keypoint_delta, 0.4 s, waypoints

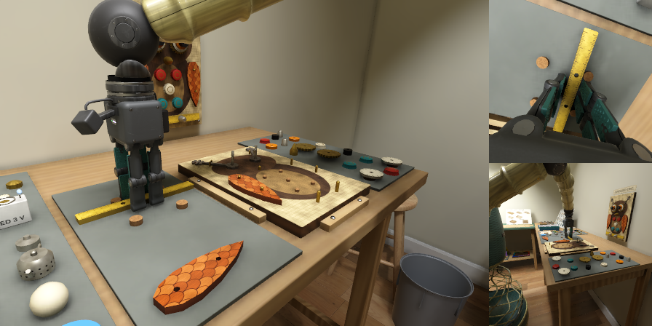R -160 202 411, 0 100 0, -69 0 72, 29. Camera 1008, 1 34 94, 100 -3 0

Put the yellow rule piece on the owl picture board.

R500499499481500521521500480
